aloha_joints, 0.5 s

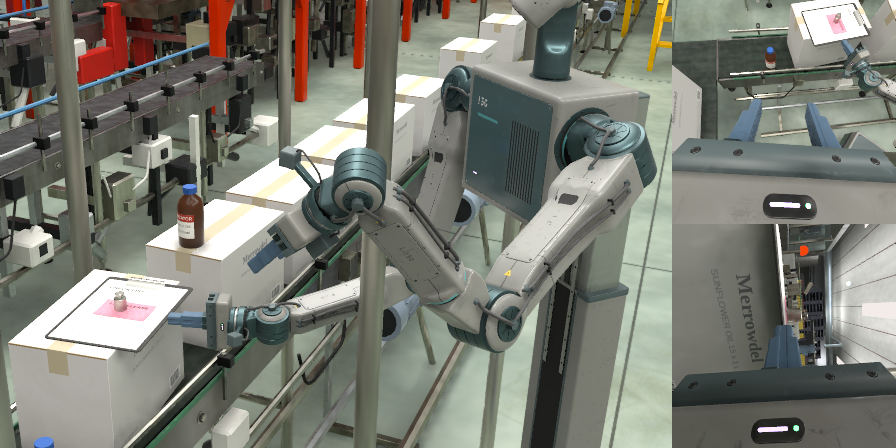R joints 18 -8 67 -106 -33 9, 755 -257 262, 87 -49 0, 0 0 100, 0. L joints 60 18 80 55 -110 -37, 744 268 631, 38 -59 -71, -84 -54 0, 51. Torso joints 796. Camera 1172 1369 1178, -40 -83 -39, -90 42 3
[1.045, 0.308, 1.400, 0.956, -1.916, -0.648, 0.47, 0.315, -0.146, 1.165, -1.844, -0.570, 0.161, 0.00, 0.796]

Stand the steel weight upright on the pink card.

[1.045, 0.309, 1.400, 0.957, -1.917, -0.648, 0.47, 0.386, -0.104, 1.073, -1.837, -0.565, 0.203, 0.00, 0.796]
